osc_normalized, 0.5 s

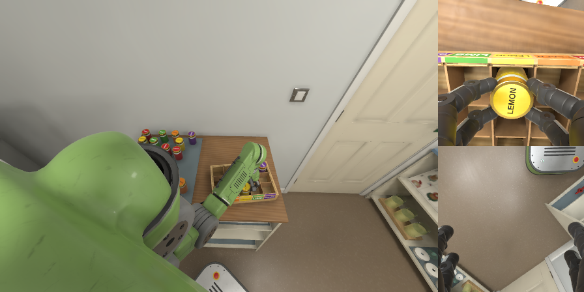R 379 -370 1065, 0 0 -100, 0 100 0, 126, tips 18 -74 147, 18 74 147, -18 74 147, -18 -74 147. L 466 215 957, 0 0 -100, -73 68 0, 31, tips 19 24 146, 18 -23 146, -18 -22 146, -18 24 146. Base. Head 42 47. Camera 92 53 1666, 51 46 -73, 67 -74 0

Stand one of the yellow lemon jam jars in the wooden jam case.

[0.000, 0.000, 0.000, 0.000, 0.000, 0.000, -1.00, 0.000, 0.000, 0.000, 0.000, 0.000, 0.000, 0.000, 0.000, 0.000, 0.000, 0.000, 0.000, 0.001, -0.001, -0.006, 0.000, 0.000, 0.000, 0.40, 0.006, 0.115, 0.032, 0.000, -0.149, 0.050, 0.000, -0.142, 0.049, 0.000, 0.148, 0.046, 0.000, 0.000, 0.000, 0.000, 0.000]
